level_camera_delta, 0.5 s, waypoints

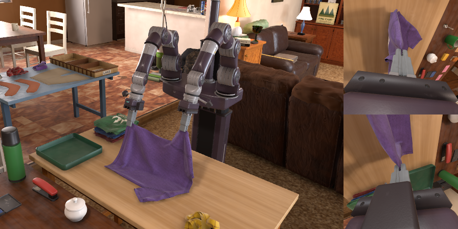R -171 699 1452, -18 95 -25, -56 -31 -77, 3. L 83 640 1304, -18 95 -26, -57 -31 -76, 3. Base. Camera 1711, 2 40 91, 100 -5 0

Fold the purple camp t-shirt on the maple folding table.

R521545538512500491497 L525552543512500491497 B500500500
